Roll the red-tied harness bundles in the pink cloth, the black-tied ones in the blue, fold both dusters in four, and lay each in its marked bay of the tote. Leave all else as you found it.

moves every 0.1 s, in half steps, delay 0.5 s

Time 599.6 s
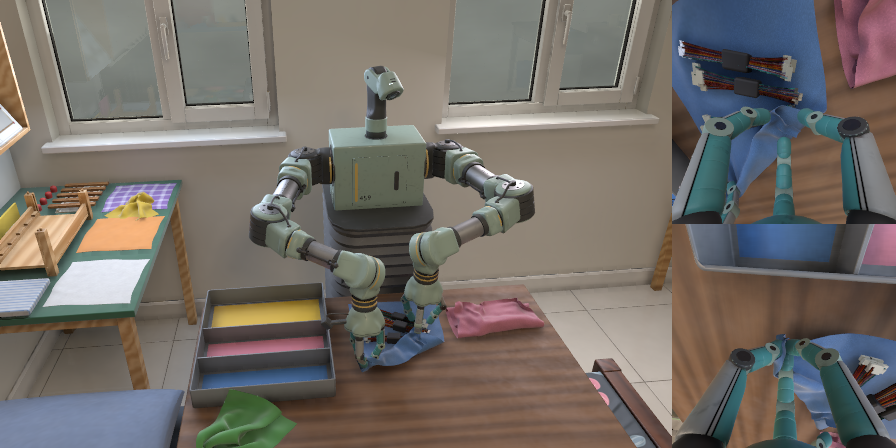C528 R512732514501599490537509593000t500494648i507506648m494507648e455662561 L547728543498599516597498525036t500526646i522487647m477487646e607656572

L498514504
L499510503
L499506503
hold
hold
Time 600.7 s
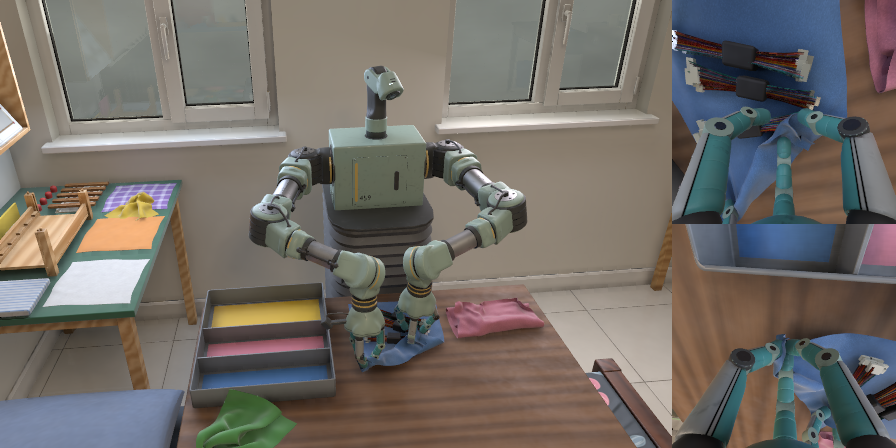C528 R512732514501599490537509593000t500494648i507506648m494507648e455662561 L545734543498598517597498525034t500525646i521487647m479488646e604661571

Lt500494500i495502500m505503500
Li495502500m506504499
Lt500496499i496502500m502502499
Lt500501500i496503500
Li496503500
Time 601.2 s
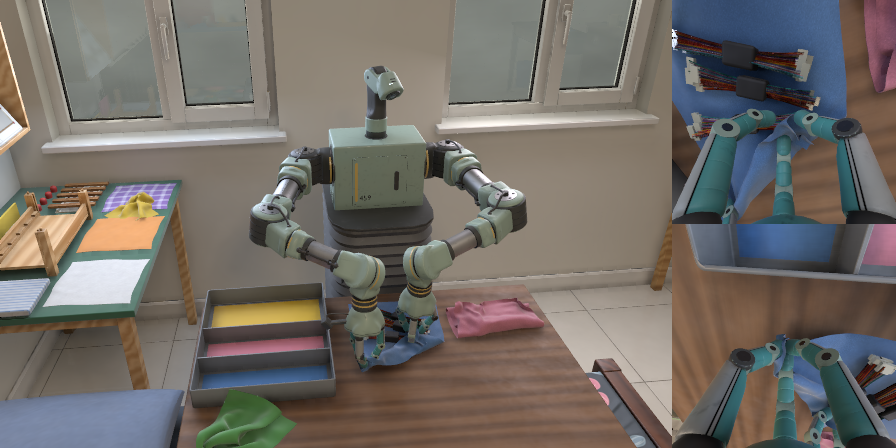C528 R512732514501599490537509593000t500494648i507506648m494507648e455662561 L545734543498598517597498525025t500521647i516491647m482489647e604661571

Li496502500
Li495502500
Li495503500
Li495503500
Li495503500
Li495503500
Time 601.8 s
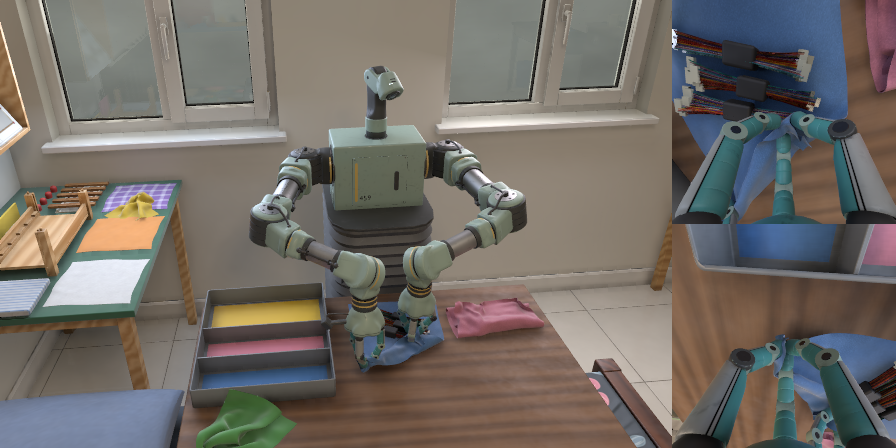C528 R512732514501599490537509593000t500494648i507506648m494507648e455662561 L545734544498598517597498525015t500518647i510495647m485491647e604661571

Lt500497499i497501499m503502499
Lt500492497i493504495m509505496
Lt500487494i488507490m515508492
Lt500486494i487508490m516510491
Li489506492m513508493
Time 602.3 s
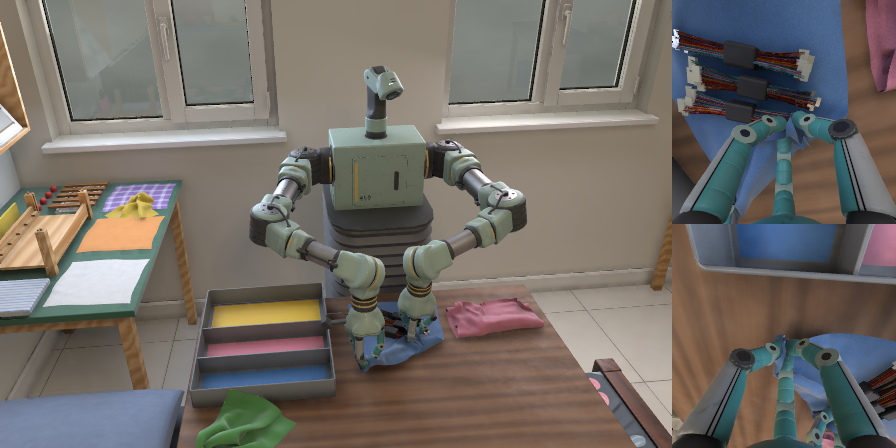C528 R512732514501599490537509593000t500494648i507506648m494507648e455662561 L545734543497598517597498525011t500519647i503499647m484491647e604661571

Li488506492m514508493
L501500502
hold
hold
hold
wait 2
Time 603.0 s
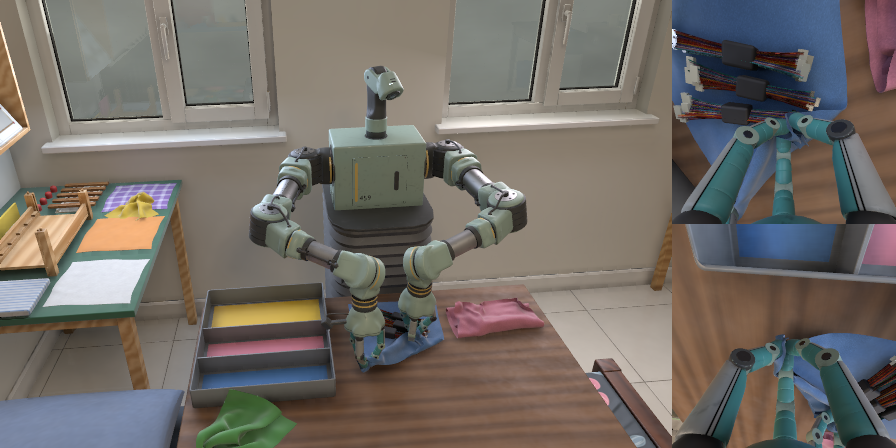C528 R512732514501599490537509593000t500494648i507506648m494507648e455662561 L545734543498598517597498525004t500515646i500500645m487492646e604661571

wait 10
L501498502
L501494502
L502488499
L503480498
L506474494497500499500
L507472493494500499500
L510470489490500499500
L512470485487500499500
Rm525477474 L516468480485500498500
L518468476485500498500
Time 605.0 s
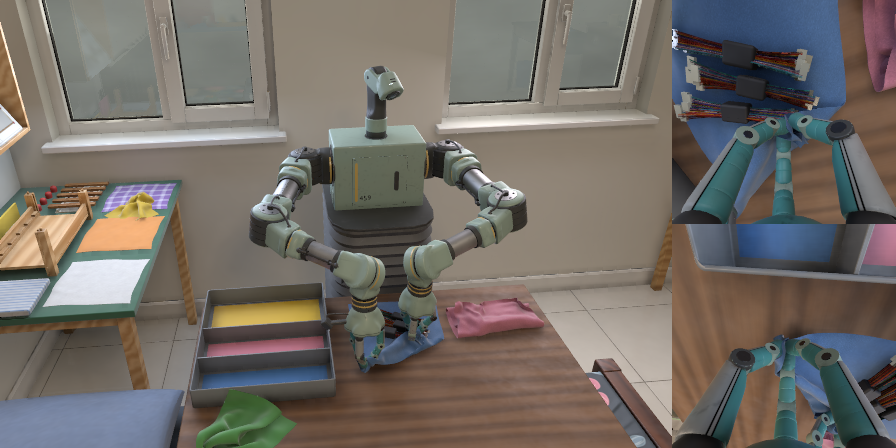C528 R512733514501599490537509593000t500494648i507505648m496508647e455662561 L546732543498598517597498525004t500515646i500500645m488492646e604660571

L519472478487500499500
L516476480490500499500
L511484488
hold
hold
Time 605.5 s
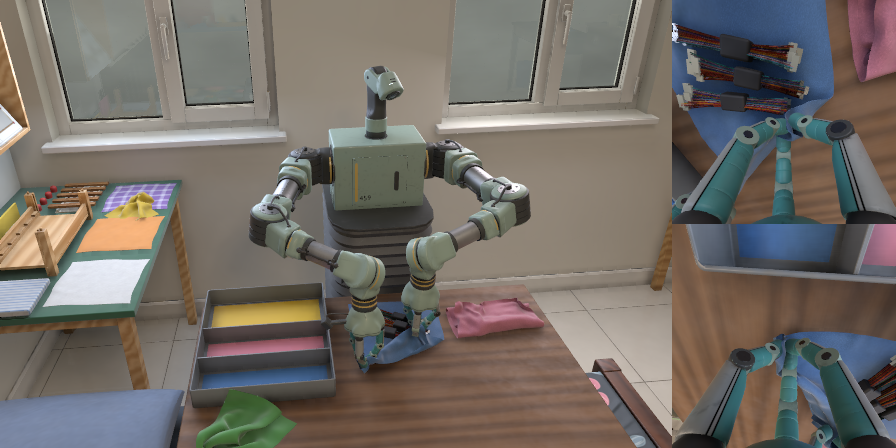C528 R512732514501599490537509592000t500494648i508504648m499509646e455662561 L548727539499600510597499525004t500515646i500500645m488492646e607655572

hold
hold
hold
hold
L502498503
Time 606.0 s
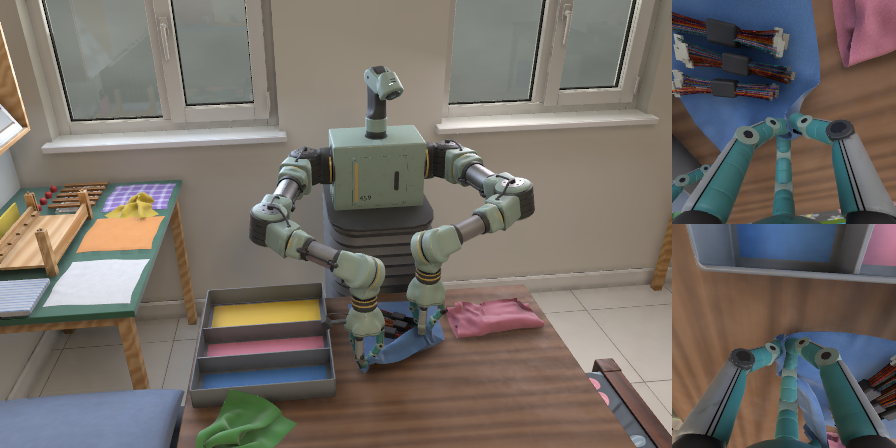C528 R512732514501599490537509592000t500494648i508504648m499509646e455662561 L550724536499600505597500525004t500515646i500500645m488492646e608653573

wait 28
Lm514509492
hold
hold
hold
hold
hold
L503498498494500499500
L508498490489502498500
L514498481479506497500
L518496472473508496500
L522496467469510496500
L522496464466510496500
L521500463466510496500
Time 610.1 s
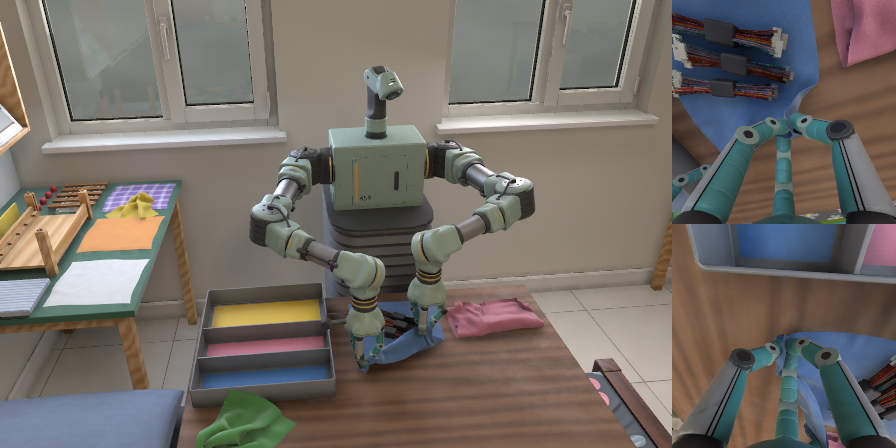C528 R512732514501599490537509592000t500494648i508504648m499509646e455662561 L551724536499600504597500525004t500515646i500500645m488493646e609653573

L520502461468510494500e516498506
L521508458468510494500e509500503
L519512459470508493500e506508501
L517516463470508493500e508516502
L512520471472506494500e504522500
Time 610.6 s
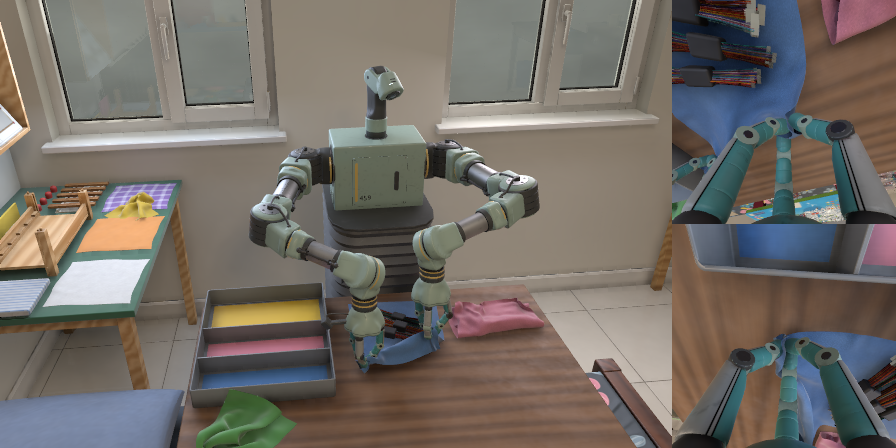C528 R512732514501599490537509592000t500494648i508504648m499509646e455662561 L554724530502599486598501520004t500515646i500500645m488493646e613652574

L509522480479506497500e504522500
L506524487
L505526492
L502528496500500500500
L503526501506500501500
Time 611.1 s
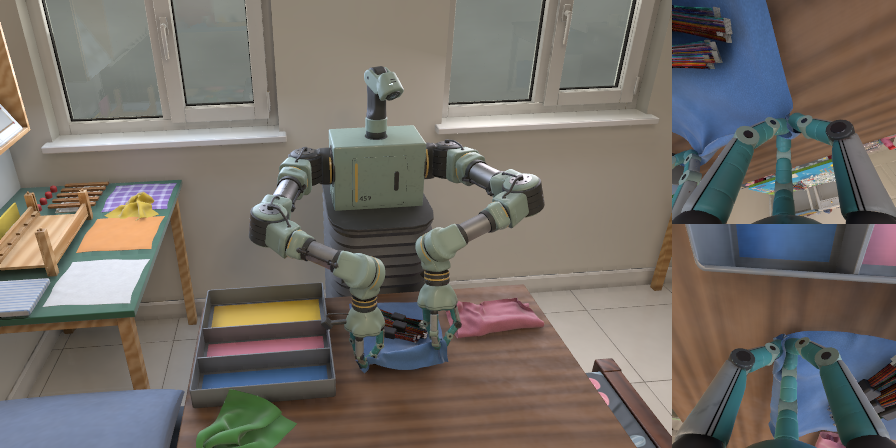C528 R512732514501599490537509592000t500494648i508504648m499509646e455662561 L558727521505594466599500514004t500515646i500500645m488493646e615653575

L500520504510500501500
L500518507514500503500
L499516513515500502500
L499514513515500502500
L499510513
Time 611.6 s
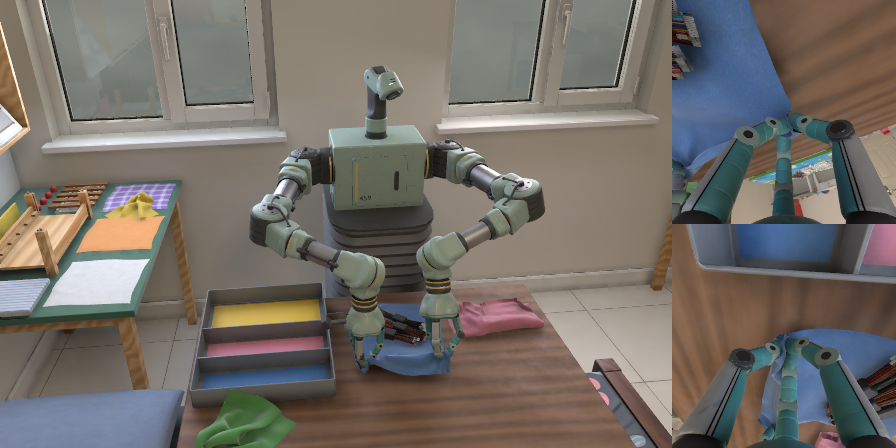C528 R512732514501599490537509592000t500494648i508504648m499509646e455662561 L559733518505592460599500512004t500515646i500500645m488493646e615657575

L499504510507500500500
hold
hold
hold
hold
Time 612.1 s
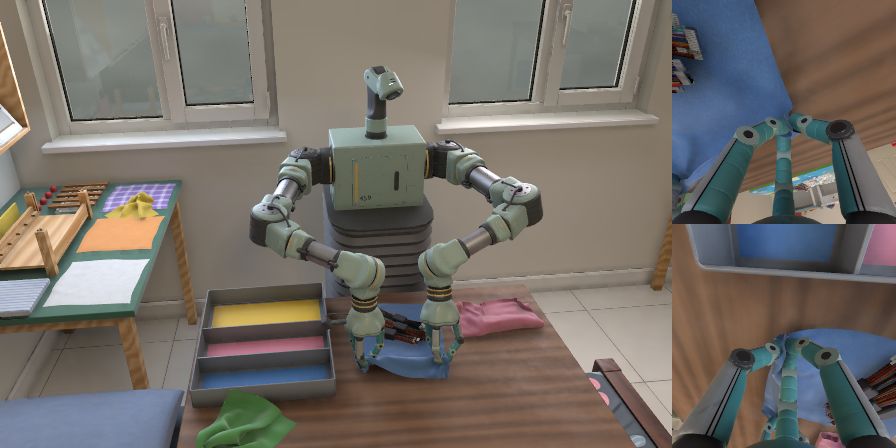C528 R512732514501599490537509592000t500494648i508504648m499509646e455662561 L559736520504595468599500512004t500515646i500500645m488493646e614659574

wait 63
L500500500506500501500
L500502500513500501500
L500504500521500503500
L500506500528500503500
L502508499534500504500
L499508498535500503500
